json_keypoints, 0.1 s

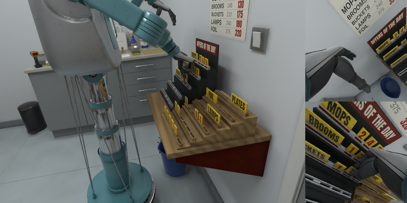R 467 -76 156, 2 1 -100, 99 -14 2, 0, tips 15 37 125, 17 51 125, 7 45 65. L 432 221 398, 0 0 -100, -100 0 0, 96, tips 15 12 123, 21 -106 124, 4 -106 125. Base. Camera 164 -1015 479, 11 90 -42, 98 -16 -9
{"right": {"points": [464.8, -77.3, 276.3, 457.6, -74.6, 156.1, 477.4, -77.4, 156.5], "thumb": [15.2, 36.6, 124.6], "index": [16.7, 50.9, 125.3], "middle": [6.7, 44.6, 65.2]}, "left": {"points": [432.4, 220.6, 517.8, 374.4, 220.6, 397.8, 490.4, 220.6, 397.8], "thumb": [15.2, 12.0, 123.1], "index": [21.2, -105.7, 124.2], "middle": [4.1, -106.2, 125.3]}, "base": [0.0, 0.0, 0.000]}

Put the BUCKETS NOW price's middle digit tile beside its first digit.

{"right": {"points": [464.6, -77.4, 266.3, 457.6, -74.6, 146.1, 477.4, -77.4, 146.5], "thumb": [16.8, 45.4, 121.8], "index": [16.7, 49.6, 124.3], "middle": [6.7, 44.8, 65.2]}}
